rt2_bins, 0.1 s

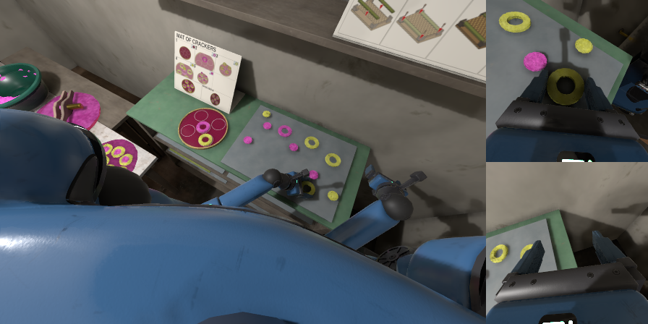R 442 -460 159, 73 -34 -59, -43 -91 0, 94. L 367 -217 37, 20 -79 -58, -97 -25 -1, 71. Camera 89 15 772, 41 11 -91, 25 -97 0

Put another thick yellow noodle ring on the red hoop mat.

0 128 128 128 128 128 128 0 129 131 136 128 128 128 64
